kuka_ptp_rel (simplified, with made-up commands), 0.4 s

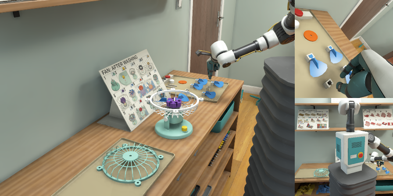R joints -26 55 95 9 -74 108, 267 -622 99, 1 -8 -100, 5 -100 9, 2, tips 15 34 125, 16 59 125, 6 43 74, -10 40 66, -21 39 59. Torso joints 455. Base. Camera 451 877 627, 11 -91 -41, -99 -11 -2

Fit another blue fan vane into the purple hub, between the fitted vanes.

PTP_REL {A1 10.50, A2 -2.42, A3 -18.16, A4 4.39, A5 -3.34, A6 4.32}
GRIP(2.2)
